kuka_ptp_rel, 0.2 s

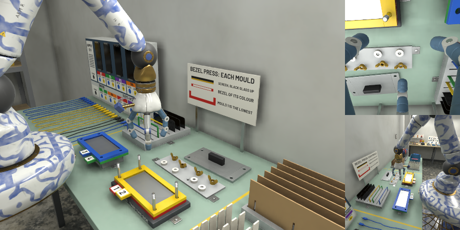R joints 10 23 2 120 -3 37 -68, 440 -62 118, -1 -1 -100, 48 88 -2, 94, tips 0 -60 147, 45 26 147, -46 27 147. Torso joints 573. Base. Camera 96 -732 473, 51 78 -35, 83 -55 -2

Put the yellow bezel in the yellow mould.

PTP_REL {A1 -5.84, A2 1.82, A3 -1.02, A4 -3.20, A5 1.30, A6 1.12, A7 12.08}
GRIP(75.1)
SET_thumb({thumb_x 0.0, thumb_y 5.1, thumb_z 0.0})
SET_index({index_x -6.1, index_y -3.5, index_z 0.0})
SET_middle({middle_x 6.1, middle_y -3.6, middle_z 0.0})
